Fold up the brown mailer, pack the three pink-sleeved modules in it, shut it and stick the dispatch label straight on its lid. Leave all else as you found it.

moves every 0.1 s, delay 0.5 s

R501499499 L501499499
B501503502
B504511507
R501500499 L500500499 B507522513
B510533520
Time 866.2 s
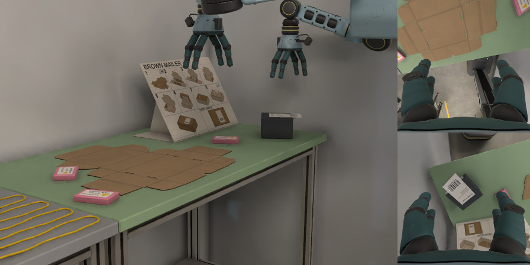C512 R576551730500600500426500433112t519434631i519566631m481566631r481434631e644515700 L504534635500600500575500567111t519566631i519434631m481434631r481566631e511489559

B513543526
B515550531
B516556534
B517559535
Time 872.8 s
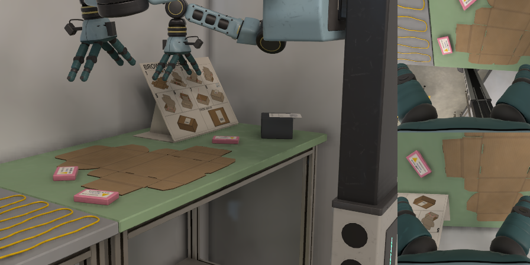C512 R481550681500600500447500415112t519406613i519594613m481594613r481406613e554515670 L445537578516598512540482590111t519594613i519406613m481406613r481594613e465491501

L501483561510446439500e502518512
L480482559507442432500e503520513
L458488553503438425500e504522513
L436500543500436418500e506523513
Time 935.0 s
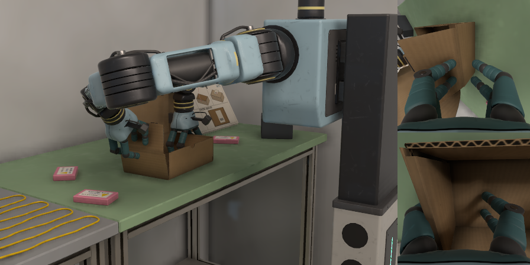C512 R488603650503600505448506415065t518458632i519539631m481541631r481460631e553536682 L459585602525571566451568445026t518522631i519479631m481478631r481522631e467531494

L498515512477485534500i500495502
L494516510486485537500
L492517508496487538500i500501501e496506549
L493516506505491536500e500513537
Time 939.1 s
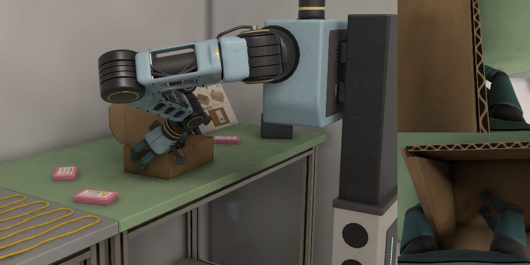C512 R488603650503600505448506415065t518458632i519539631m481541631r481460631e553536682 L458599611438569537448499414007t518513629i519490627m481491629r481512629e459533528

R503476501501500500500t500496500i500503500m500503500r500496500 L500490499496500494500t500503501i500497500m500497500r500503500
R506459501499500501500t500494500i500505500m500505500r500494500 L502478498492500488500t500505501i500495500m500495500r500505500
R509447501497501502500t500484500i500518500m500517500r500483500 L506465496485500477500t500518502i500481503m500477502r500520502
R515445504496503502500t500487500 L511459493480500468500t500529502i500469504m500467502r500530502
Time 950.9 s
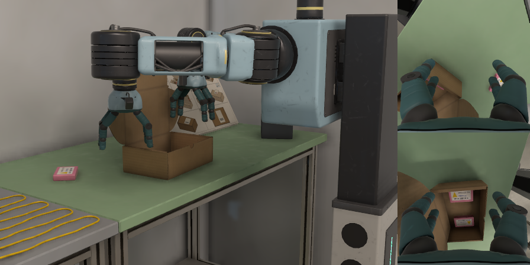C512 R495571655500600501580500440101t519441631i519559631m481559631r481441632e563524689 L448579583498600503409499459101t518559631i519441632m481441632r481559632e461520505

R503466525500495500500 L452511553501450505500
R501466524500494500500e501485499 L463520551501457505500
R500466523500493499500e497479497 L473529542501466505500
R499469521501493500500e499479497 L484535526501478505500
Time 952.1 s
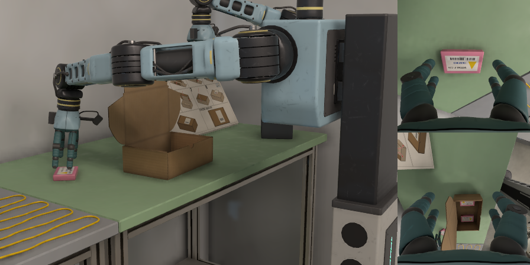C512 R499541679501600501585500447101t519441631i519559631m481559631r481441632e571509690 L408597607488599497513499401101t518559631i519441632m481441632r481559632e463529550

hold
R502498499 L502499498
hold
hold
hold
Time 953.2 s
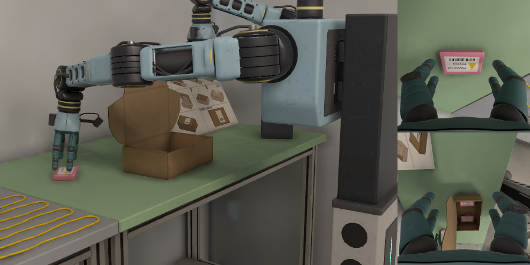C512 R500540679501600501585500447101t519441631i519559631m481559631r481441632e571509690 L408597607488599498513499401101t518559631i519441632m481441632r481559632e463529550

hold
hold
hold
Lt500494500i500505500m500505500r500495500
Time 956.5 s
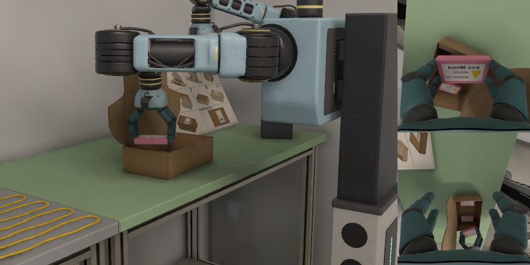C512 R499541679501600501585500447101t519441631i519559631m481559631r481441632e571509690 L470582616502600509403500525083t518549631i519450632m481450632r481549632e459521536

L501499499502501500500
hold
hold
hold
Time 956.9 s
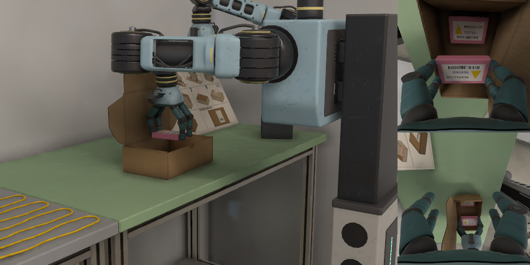C512 R500541679501600501585500447101t519441631i519559631m481559631r481441632e571509690 L478582631505600508415501552083t518549631i519450632m481450632r481549632e463522551

hold
L500500499
L499500499
hold
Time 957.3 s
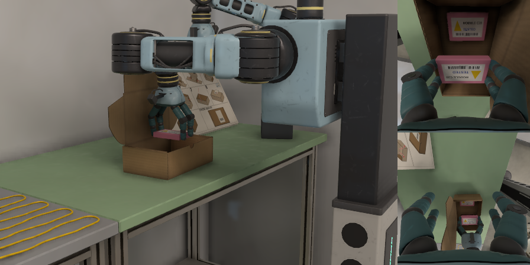C512 R499541679501600501585500447101t519441631i519559631m481559631r481441632e571509690 L478582631506599509415500553083t518549631i519450632m481450632r481549632e463522551

hold
hold
L498510499
L496522499
L495533499
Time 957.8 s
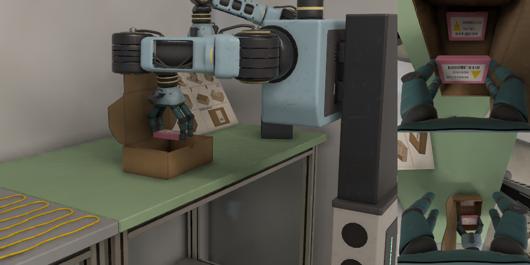C512 R499541679501600501585500447101t519441631i519559631m481559631r481441632e571509690 L478582631506599509415500553083t518549631i519450632m481450632r481549632e463522551

L496537499
L498538498e503517505
L500535499e503514504
L501527499
L501519498
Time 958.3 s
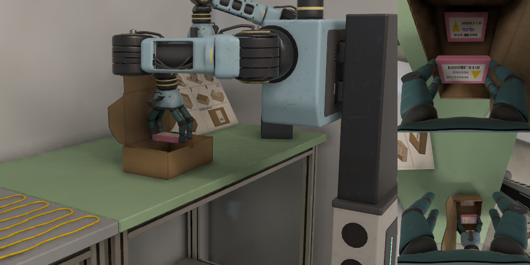C512 R500541679501600501585500447101t519441631i519559631m481559631r481441632e571509690 L477587631506599509415500553083t518549631i519450632m481450632r481549632e463525551

L500510498
hold
hold
hold
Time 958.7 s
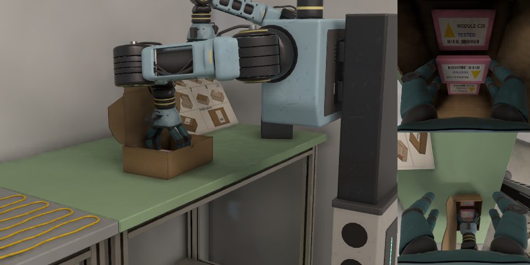C512 R499541679501600501585500447101t519441631i519559631m481559631r481441632e571509690 L476600631506599509415500553083t518549631i519450632m481450632r481549632e464531552

L500500499500500500500
hold
hold
L500500499
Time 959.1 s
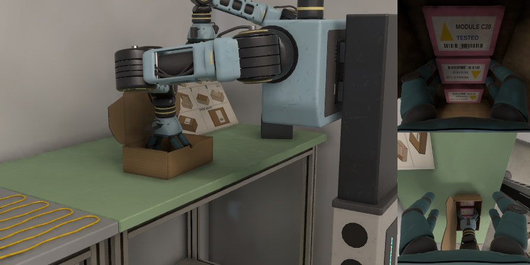C512 R500541679501600501585500447101t519441631i519559631m481559631r481441632e571509690 L476603631505599509415500553083t518549631i519449632m481450632r481549632e464532552

L500499499500500500500
hold
hold
hold
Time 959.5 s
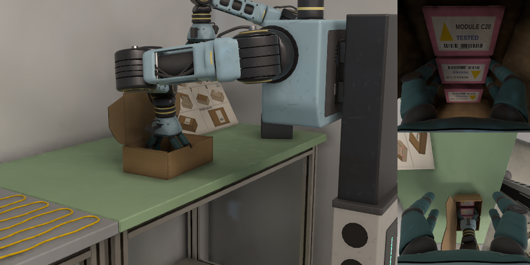C512 R500541679501600501585500447101t519441631i519559631m481559631r481441632e571509690 L476603632506599510415500553083t518549631i519449632m481450632r481549632e464532552

Rt500501500 Lt500473498i500542495m500542495r500461495
R501498498t500505500i500496500m500496500r500503500 Lt500487500i500520500m500521500r500481500
Re499496499 L501500499t500501500i500499500m500499500r500501500
R500498499t500504500i500496500m500496500r500503500 Lt500502500i500498500m500497500r500502500
R500498499t500504500i500496500m500496500r500503500 Lt500504500i500496500m500496500r500504500
Rt500504500i500496500m500496500r500503500 Lt500508500i500493500m500493500r500507500
Rt500504500i500496500m500496500 L501497498t500508500i500493500r500508500
Rt500504500i500496500m500496500r500503500 L501486498498499501500t500505500i500497500m500497500r500504500
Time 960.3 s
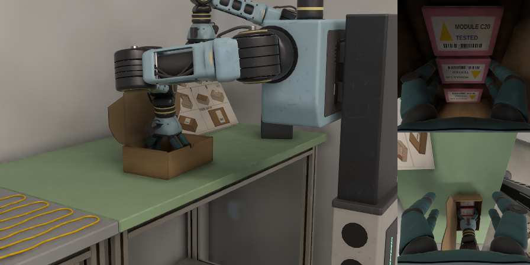C512 R499540679501600501585500447094t519446631i519556631m481556631r481444632e571509690 L476603632506599510415500553086t518550631i519448632m481448632r481551632e464532552

Rt500504500i500496500m500496500r500503500 L501471498497499502500r500501499
Rt500504500i500496500m500496500 L503456499495500503500r500500499
Rt500504500i500496500m500496500r500503500 L504446496494500503500
Rt500505500i500496500m500496500r500503500 L499446481493500504500
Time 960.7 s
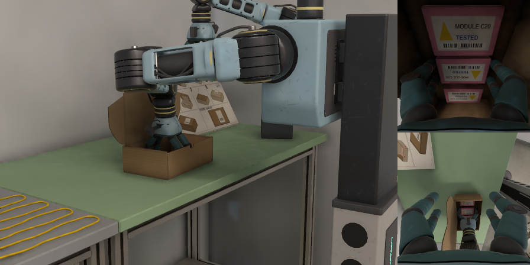C512 R499540679501600501585500447086t519450631i519552631m481552631r481447632e571508690 L476603632506599510415500553099t518558631i519442632m481442632r481557632e464532552

R499498496t500505500i500496500m500496500 L492451464494500503500e491473476
R490491486t500505500i500496500m500496500r500503500e488491494 L482462446496500502500e487477456
R479483474t500505500i500496500m500496500r500503500e476484487 L475471436e486483442
R469476464t500505500i500496500m500496500r500503500e466475479 L469478431e489490435
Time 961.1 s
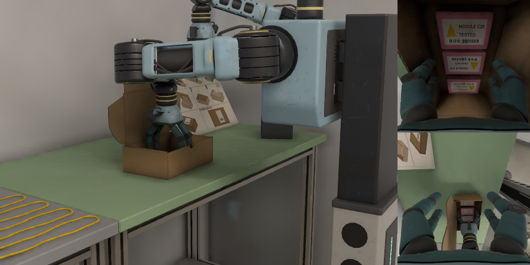C512 R499540679501600501585500447077t519454631i519548631m481548631r481449632e571508690 L477590631503600505415500552101t518559631i519441632m481441632r481558631e464525553

R463474459t500505500i500496500m500496500r500503500e460474473 L465481431m500500499e495494434
R459477458t500505500i500496500m500496500r500503500e456479468 L460484434498501500500e500497436
R457484458t500505500i500495500m500495500r500504500e454486464 L455486438499501499500e505500440
R455492460t500505500e454492461 L449489448505501495500e509505443
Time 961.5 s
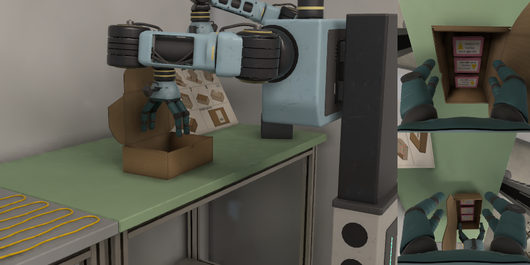C512 R497538676501600501585500447067t519460631i519544631m481543631r481452632e568505688 L472576616499600500415499552101t518559631i519442632m481442632r481558631e460517540

R455498461t500505500i500495500m500495500r500504500e455496457 L444491462514500490500e511509451
R455502463t500505500i500495500m500495500r500504500e458500454 L447495490527500482500e508515467
R459505467t500505500i500495500m500495500r500504500 L453498515537500477500
R472510478t500505500i500495500m500495500r500504500 L462500531540499476500
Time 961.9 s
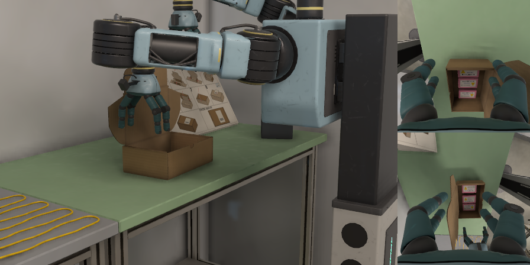C512 R482530661502600501585499447057t519466631i519539631m481539631r481456632e553498678 L459570593499600500415499553101t518559631i519442632m481442631r481558631e459515516

R487514489t500506500i500495500m500495500r500504500 L470502534536499480500
R498511498t500506500i500495500m500495500r500504500 L482501525524498487500
Rt500506500i500495500m500495500r500504500 L493500514513499494500
Rt500506500i500494500m500494500r500505500 L500499504505499499500
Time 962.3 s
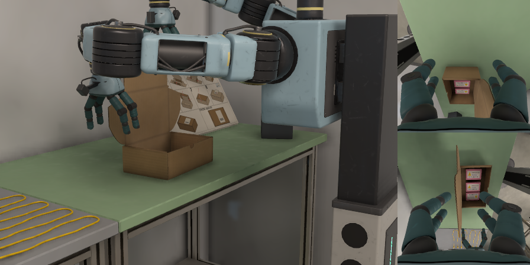C512 R466530648502600501585499447045t519472631i519534631m481534631r481460632e538497662 L441568587519594527416502554101t518559631i519442632m481442631r481558631e462520503

Rt500506500i500494500m500494500r500505500
Rt500506500i500494500m500494500r500505500
Rt500506500i500494500m500494500r500506500
Rt500506500i500494500m500494500r500506500
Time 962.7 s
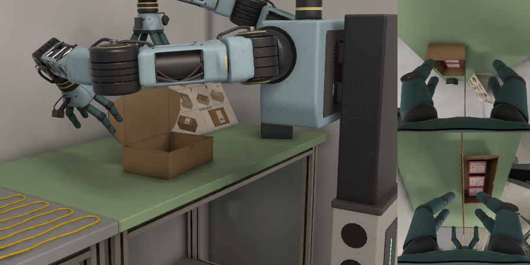C512 R462533645501600501585500447033t519479631i519529631m481529631r481464632e535498659 L432568597535576555415501553101t518559631i519442632m481442631r481558631e461527506

R502501502t500506500i500494500m500494500r500506500 L503499503
R503501502t500506500i500494500m500494500r500506500 L504499503
Rt500506500i500494500m500494500r500507500
R503500501i500494500m500494500r500506500
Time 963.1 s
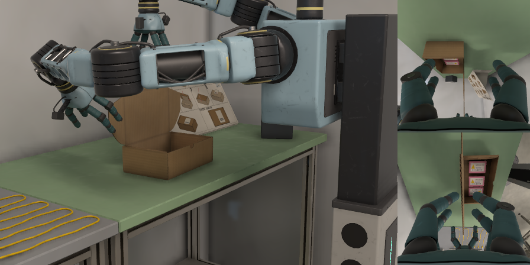C512 R463533645501600501585500447019t519486631i519522631m481522631r481469632e535498659 L432568596535575557415499553101t518559631i519442632m481442631r481558631e462527505

Ri500494500m500494500r500507500
Ri500494500m500494500r500507500
Ri500494500m500494500r500507500
R502499500i500494499m500494499r500507499
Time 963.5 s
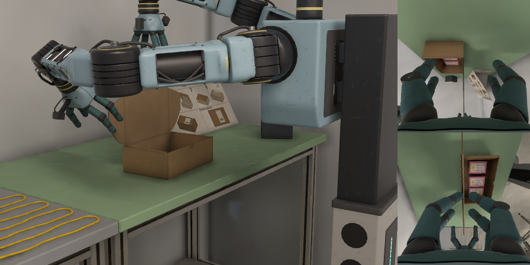C512 R463534646501600501585500447005t519494631i519515631m481515631r481476632e536499659 L433568597535575557415499553101t518559631i519442632m481442631r481558631e462527506

R502497500r500507499
R502496500500499500500r500506499
R502496500i500496499m500498500r500505500
Rr500505500
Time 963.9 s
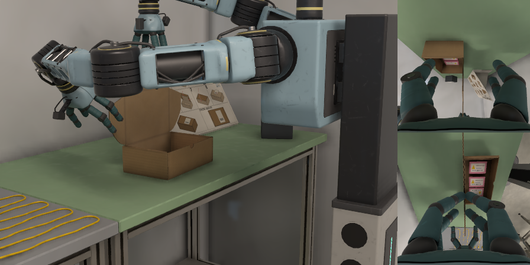C512 R463534646501600501585500447000t519495632i519510632m481509632r481484632e536499660 L433568597535575557415499553101t518559631i519442632m481442631r481558631e462527506

Rr500505500
Rt500506497i500491496m500493497r500507497
Rt500512494i500482491m500483491r500515492
Rt500517491i500474485m500475485r500523486
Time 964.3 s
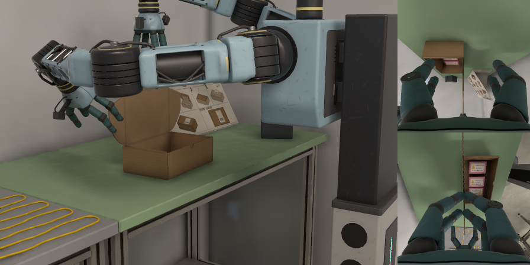C512 R463533646501600501585500448000t519495632i519508632m481505631r481490631e535498659 L433568597535575557415499553101t518559631i519442632m481442631r481558631e462527506

Rt500520488i500470480m500471481r500527482
Rt500513492i500478487m500480488r500519489
R503499499t500507495i500486492m500488493r500511494
Rt500502499i500494497m500496498r500503498
Rt500501499i500496498m500498498r500501498
Rt500501499i500496498m500498498
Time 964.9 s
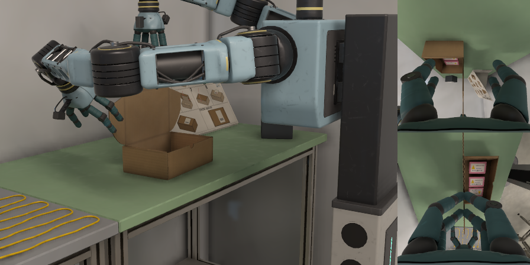C512 R463533645501600501585500448000t519496631i519506631m481504631r481493631e535498659 L433568597535575557415499553101t518559631i519442632m481442631r481558631e462527506

Ri500496498
Lt500499500m500502500r500499500
R502501501 Lt500488500i500510499m500513500r500488500
R502503501
R502505501 Lt500489500i500510499m500513500r500488500
R502506500t500502499i500497498 Lt500489500i500511500m500513500r500488500
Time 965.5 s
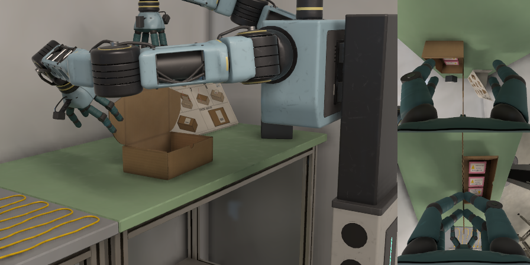C512 R463532645501600501585500448000t519494631i519507631m481505630r481491630e535498659 L433568597535575557415499553101t518559631i519442632m481442631r481558631e462527506

R505506498500500501500 Lt500489500i500512500m500513500r500488500
R509504496501500503500 Lt500489500i500512500m500512500r500488500
R513504493503500505500t500505498i500494497m500494497r500507497 Lt500489500i500512500m500512500r500488500
R517505491505500507500t500506499 Lt500488500i500512500m500512500r500488500
R519507490505500509500i500493498m500493498e520496522 Lt500488500i500512500m500512500r500488500
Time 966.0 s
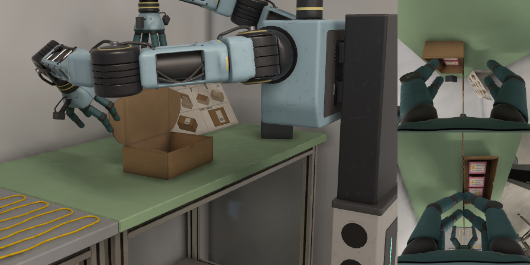C512 R463534645501600501585500448000t519494630i519507631m481505630r481491630e536499660 L433568597535575557415499553075t518545631i519453631m481456631r481545631e462527506

R520509489505500509500r500506498 Lt500487500i500512500m500512500r500488500
R521511489506500510500t500506498m500493498 Lt500492500i500512500m500507500r500488500
R521513489506500510500t500506498i500492497 Lt500494500i500507500m500505500r500494500
R522516489507500512500t500505498i500493497m500493497 Lt500496500i500505500m500504500r500495500
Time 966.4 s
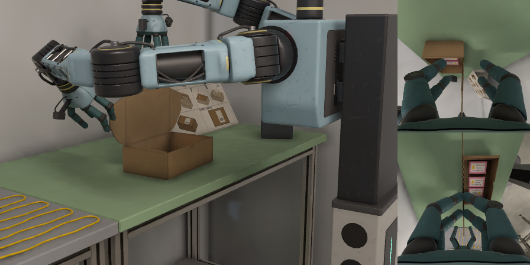C512 R466534644497600504585505448000t519495630i519505630m481504629r481493629e539498665 L433568597535575557415499553051t518533631i519465631m481469631r481533631e462527506

R524518488508500514500t500506498i500492497 L500500502t500497499i500504499m500504499r500496499
R526521487509500515500 L500500502t500492497i500512496m500512496r500488496
R526522487509500514500 Lt500499500i500502500m500501500r500499500
R523521488508500514500t500506498m500492497r500508497e512497507 Lt500501501
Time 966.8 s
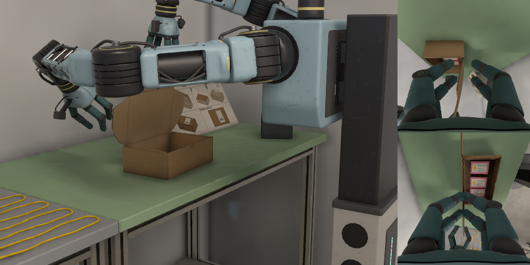C512 R472536640484598511584520449000t519496631i519505630m481504630r481492630e547496672 L433568597534575557415499553024t518519631i519479631m481481631r481519631e462527506

R520519490508500514500i500491496
R515519493509500515500
R511521496510500517500
R505521499509500516500r500508497
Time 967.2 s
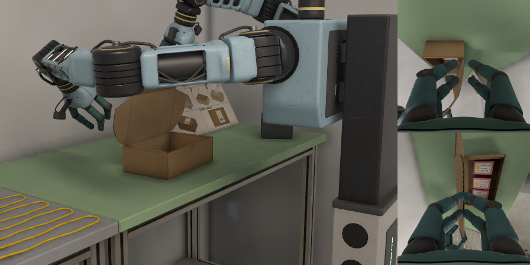C512 R480540635467592521579539453000t518496631i519505631m481504630r481492630e553496677 L433568597535575557415499553010t518513630i519487630m481488629r481512630e461527506

R499521503507500513500
R494519506504500508500
R491517508
R489517509500500500500
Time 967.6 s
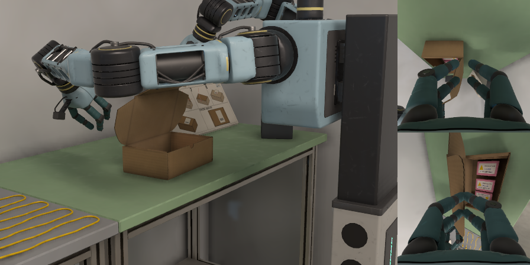C512 R486546631451582531570558459000t518496631i519505631m481504630r481492630e555495678 L433568597535575557415499553015t518515631i519484631m481485631r481515631e461527506

R487517510499500498500
R486518511498500497500t500507497
R485517512498500497500i500489495m500491496r500509496
R485515511498500498500t500507496i500487494m500490495r500510496
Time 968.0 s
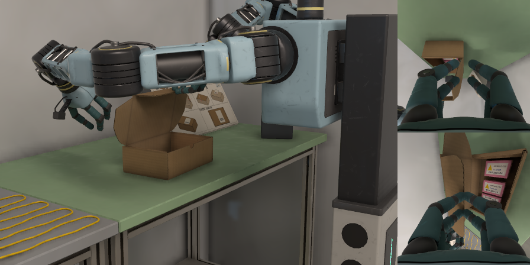C512 R484554633440571537561571464000t518496631i519507631m481504630r481492630e553497677 L433568597535575557415499553015t518516631i519484631m481485631r481515631e461527506

R487513510t501508496i500486494m500488495r500512495
R489511509500500501500t501509496i500485493m500487494r500513495
R490510508502500504500t500510495i500484492m500486493r500514494
R493508506503500505500t500511495i500483491m500485492r500515493
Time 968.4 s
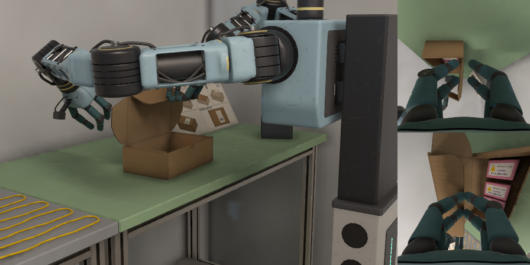C512 R479559636442573536563568463000t518496631i519507632m481504630r481492630e552501678 L433568597534575557415499553015t518516631i519484631m481485631r481515631e461527506

Rt500511494i500481490m500484491r500516492
Rt500512494i500480490m500483491r500517491
Rt500513493i500479488m500482489r500519490
Rt500514493i500478488m500481489r500520490
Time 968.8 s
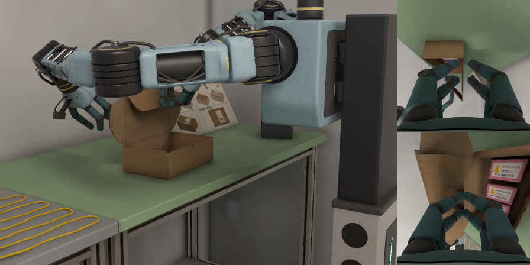C512 R475563639443574536563568462000t519496631i519507632m481504631r481492631e551503678 L433568597534575557415499553015t518516631i519484631m481484631r481515631e462527506

Rt500514492i500477487m500479488r500521489
Rt500511494i500481490m500484491r500516492
Rt500504498i500491496m500494497r500506497
Rt500502499i500495498m500498499r500502499 L501499499
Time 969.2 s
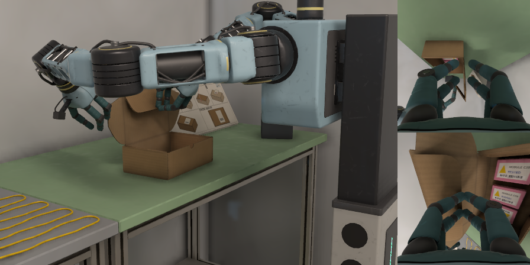C512 R473565640440571537561571464000t518496631i519506631m481503631r481493630e550504678 L433568597535575557415499553015t518516631i519484631m481485631r481515631e462527506

R500500501t500502498i500496497m500498498
Rt500502498
Rr500503498
Rt500502499
Ri500496498
R505500500r500502499
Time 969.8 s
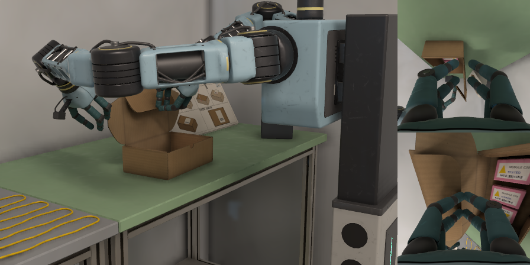C512 R473565640440571537561571464000t518495631i519507632m481504631r481492631e550504678 L433568597535575557415499553015t518516631i519484631m481485631r481515631e462527506

R518497501499500499500t500498500i500501499m500502500r500499500
R534493505497500496500t500491501i500507501m500509501r500494501e523492513
R547486516491500487500t500488501i500511501m500513501r500491501
R552482529483499479500
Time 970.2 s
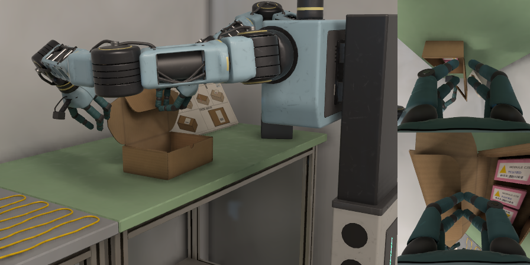C512 R473565640440571537561571464000t518494630i519507631m481505630r481492630e550504678 L433568597535575557415499553015t518516631i519484631m481484631r481515631e462527506

R550486544477497474500i500506500m500506500
R544495556473496475500t500499500i500502500r500498500
R538503564473495480500
R533508568474495487500i500499500
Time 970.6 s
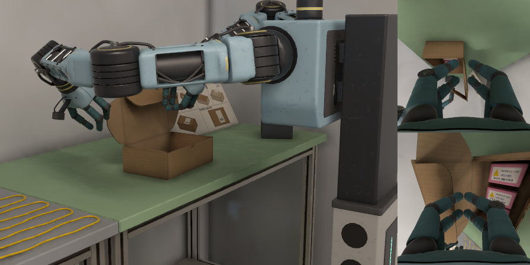C512 R482563641444575535564566462009t518487631i519512631m481511631r481488630e557502682 L433568597535575557415499553015t518516631i519484631m481485631r481515631e462527506

R528512571475495494500t500501500m500499500r500501500
R518514568474496501500
R493514555470496506500t500501500i500499500e507514501
R469511538468497509500t500501500e476511502
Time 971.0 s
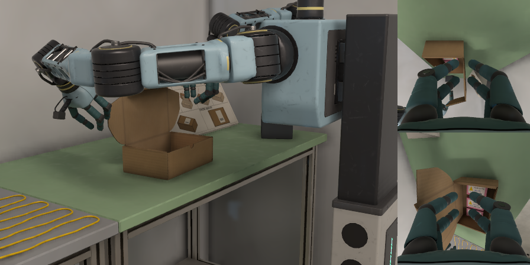C512 R500561661470595504582528450019t518482631i519518631m481517631r481483631e583507692 L433568597535575557415499553015t518516631i519484631m481484631r481515631e462527506

R454508522470498510500
R455506510475499509500
R470503502484499507500
hold
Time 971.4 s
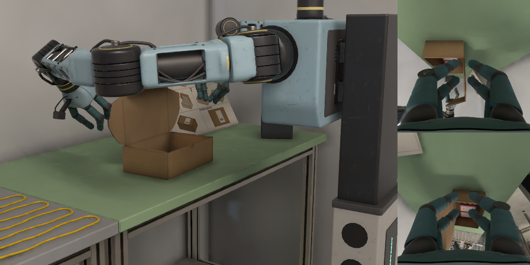C512 R504565681471592474585512449017t518483631i519517631m481517631r481483631e597516694 L433567597534575556415499553015t518516631i519484631m481484631r481515631e462527506

R498499498
hold
hold
R492501492496500498500 L505502509501500497500
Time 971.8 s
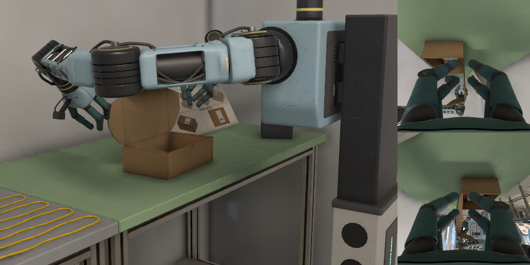C512 R489568687464575445586503448016t518484631i519516631m481516631r481484631e583520694 L433568597535575556415499553015t518516631i519484631m481484631r481515631e462527506

R484502484492500496500 L511503518502499494500e496502514
R481504478491500497500e477514496 L515504524504499493500e497504514
R483505476492501500500e485519497 L515504524506499494500e498505511
R487505476493501503500e491522498 L516505522507499495500
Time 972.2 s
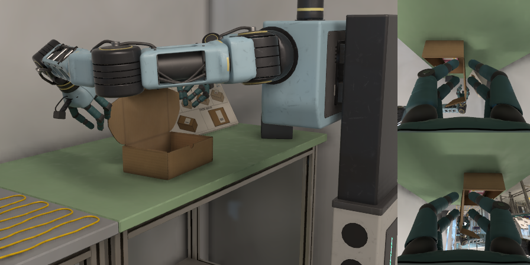C512 R489567686463575444586504448016t518484631i519516631m481516631r481484631e582521694 L433568597535575557415499553015t518516631i519484631m481484631r481515631e462527506

R489504477494501504500e493519498 L516504520506500496500
R493503484496500503500 L511502514
L505500507502500499500
R499500497499500501500
